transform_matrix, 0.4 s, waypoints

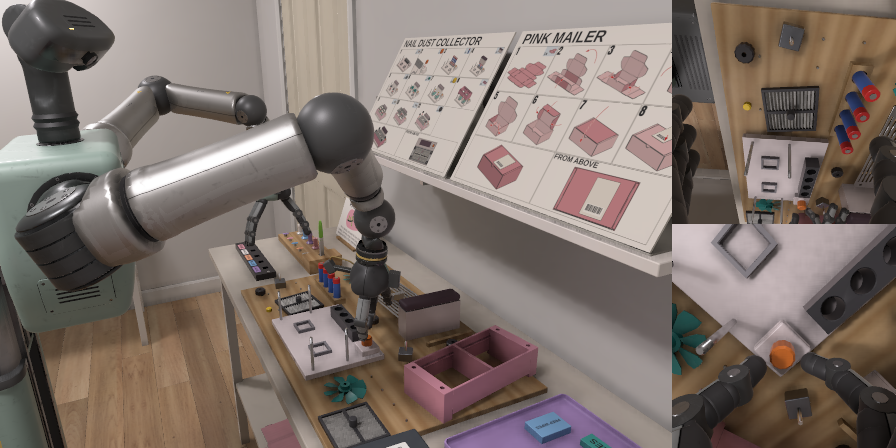R 535 -100 79, -6 7 -100, 65 76 1, 25, tips 0 -22 145, 23 103 129, 0 20 147, -23 101 131. L 468 260 174, 0 -24 -97, 100 -1 0, 126, tips 0 76 145, 23 -74 147, 0 -74 147, -23 -74 147. Base. Camera 145 -936 614, 35 88 -32, 92 -39 -4
right matrix: -0.757 0.650 -0.063 0.535 0.646 0.760 0.071 -0.100 0.094 0.013 -0.995 0.079; gripper: 0.025; thumb: 0.000 -0.022 0.145; index: 0.023 0.103 0.129; middle: 0.000 0.020 0.147; ring: -0.023 0.101 0.131
left matrix: 0.010 1.000 -0.004 0.468 0.971 -0.010 -0.238 0.260 -0.238 -0.002 -0.971 0.174; gripper: 0.126; thumb: 0.000 0.076 0.145; index: 0.023 -0.074 0.147; middle: 0.000 -0.074 0.147; ring: -0.023 -0.074 0.147
base: 0.000 0.000 0.000

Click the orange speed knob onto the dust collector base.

right matrix: -0.755 0.656 -0.002 0.534 0.656 0.755 0.009 -0.100 0.007 0.005 -1.000 0.080; gripper: 0.024; index: 0.023 0.102 0.129; ring: -0.023 0.103 0.129
